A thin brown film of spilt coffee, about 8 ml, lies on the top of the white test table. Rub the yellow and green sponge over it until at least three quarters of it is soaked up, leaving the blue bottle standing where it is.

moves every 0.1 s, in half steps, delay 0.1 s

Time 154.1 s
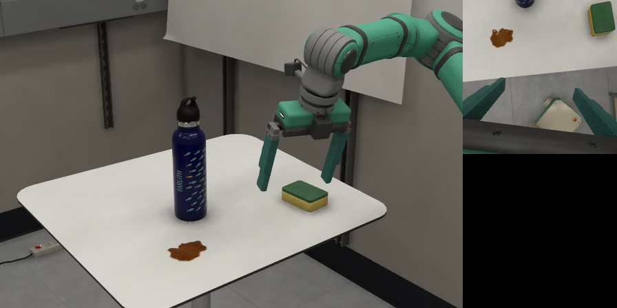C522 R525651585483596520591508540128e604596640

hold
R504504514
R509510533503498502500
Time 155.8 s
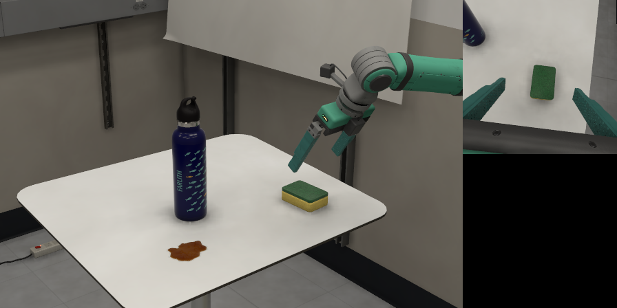C522 R543667649466586539576500564128e657626645

R496528516
hold
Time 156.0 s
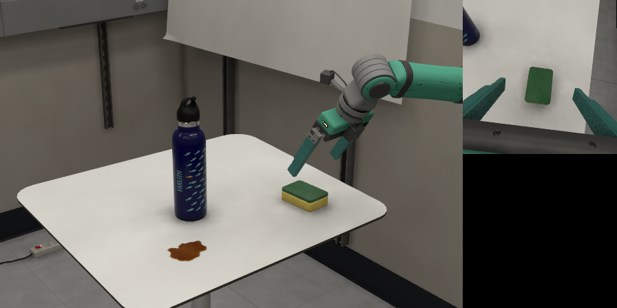C522 R543671652465585540575500566128e659630645

R500502500
hold
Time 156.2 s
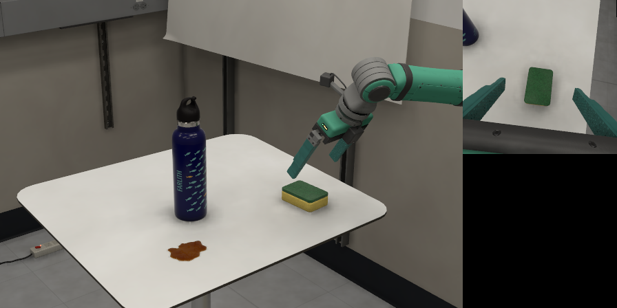C522 R542671652465585540576500566128e660631645

hold
R499512502
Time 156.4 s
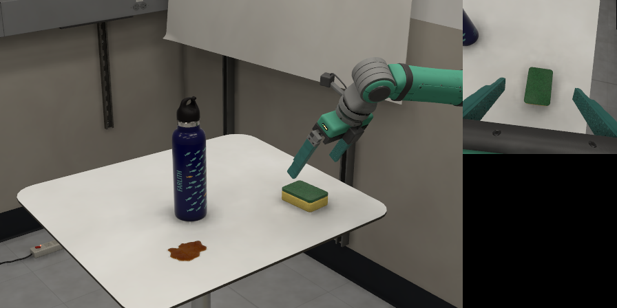C522 R542672652465584540576500565128e660631645

R498532503500500500484
R494550506
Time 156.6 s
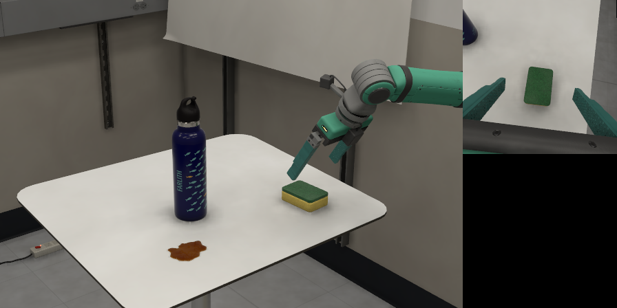C522 R542674652465585540576500565128e660632645

R491564508500498500475
R490564510
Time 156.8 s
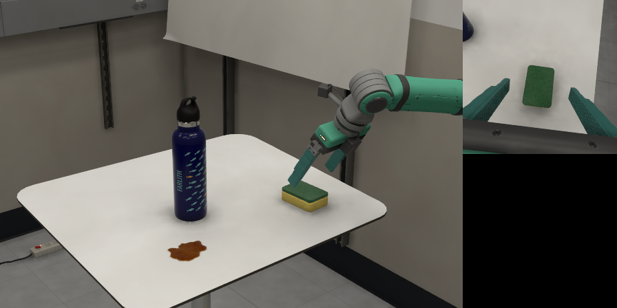C522 R541680653465585540575500566100e660636645

R489556512500500500494
R486540513
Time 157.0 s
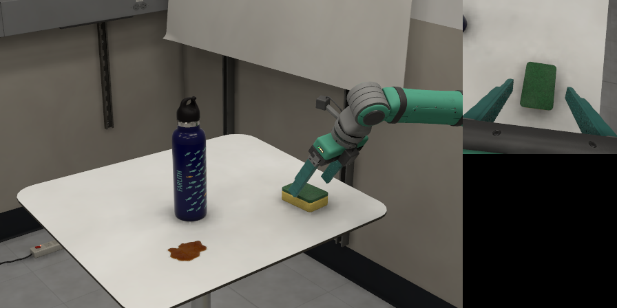C522 R541687654465585540575500566092e660641645

R485528510
R491514504
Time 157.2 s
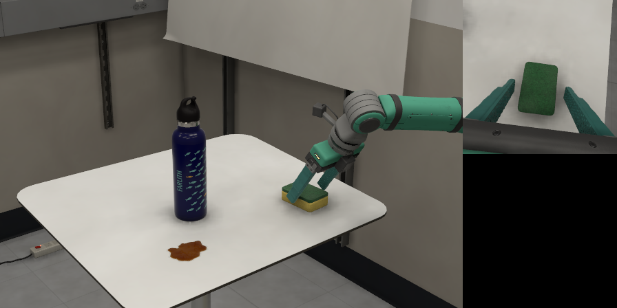C522 R539691656465585540575500566093e659644645

hold
hold
